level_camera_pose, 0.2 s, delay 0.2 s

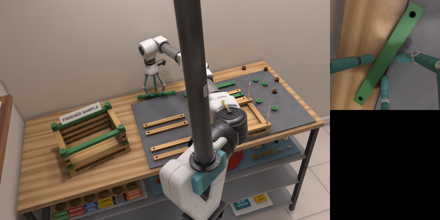R -171 1110 1394, 2 100 -1, 2 -1 -100, 42, tips 0 -28 199, 23 14 199, -23 14 199. Base. Camera 1144, -7 66 74, 99 11 0
R457777599502600499502499400042t500500500i500500500m500500500 B500500500

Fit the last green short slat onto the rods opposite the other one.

R457781598502600499502499400042t500501500
